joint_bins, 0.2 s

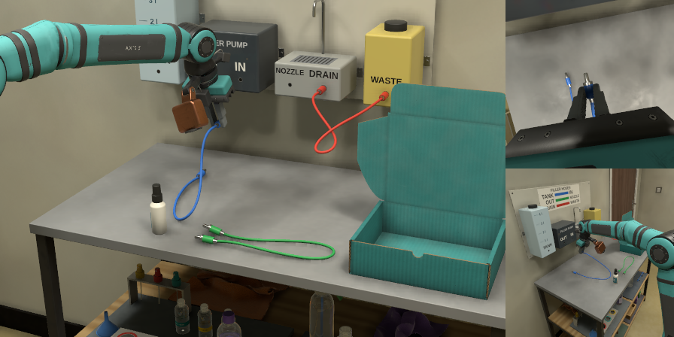R joints 8 11 88 3 61 155, 844 -105 168, 35 0 -94, 24 -97 9, 14. Base. Camera -631 -1334 809, 74 56 -37, 60 -80 -2

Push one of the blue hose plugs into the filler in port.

128 131 105 118 156 134 1 128 128 128
